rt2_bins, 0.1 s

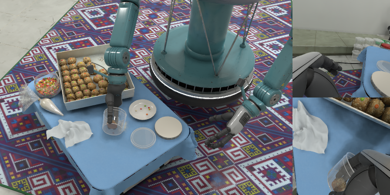R 519 -241 68, 93 24 -30, -28 -8 -96, 30, tips 15 24 124, 21 68 125, 4 70 126. L 428 90 37, 3 -75 -66, -100 -4 0, 95, tips 15 8 124, 21 -102 125, 4 -102 126. Camera 1102 39 851, -67 -18 -72, -28 96 2

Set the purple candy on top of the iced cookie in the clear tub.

0 126 128 129 130 122 128 214 128 128 128 128 128 128 128 128 128 128 128 128 128 128 128 2 128 128 128 128 128 128 128 128 128
